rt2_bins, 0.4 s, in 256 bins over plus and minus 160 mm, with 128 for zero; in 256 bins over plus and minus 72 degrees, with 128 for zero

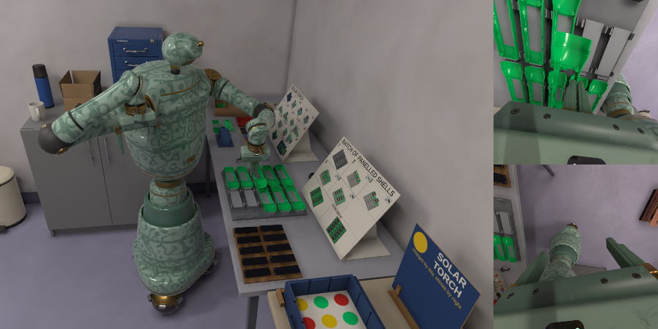R 238 -364 317, 1 0 -100, -43 -90 -1, 110. L 475 7 114, -6 8 -100, -75 -66 0, 2. Base. Camera 1071 -1107 895, -42 75 -51, 85 52 6

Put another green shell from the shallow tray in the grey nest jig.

0 128 128 128 128 128 128 0 146 73 106 129 129 129 255 128 128 128
